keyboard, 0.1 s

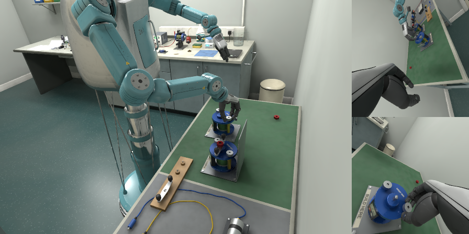R 177 555 843, 0 100 -1, 86 0 50, 22, tips 15 28 124, 24 65 125, 6 64 125. L 238 446 1274, 33 94 9, -25 0 97, 11, tips 16 -28 124, 16 -65 125, 6 -43 74. Base. Camera 656, -5 53 84, 100 9 0

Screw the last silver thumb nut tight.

R> q9 z2
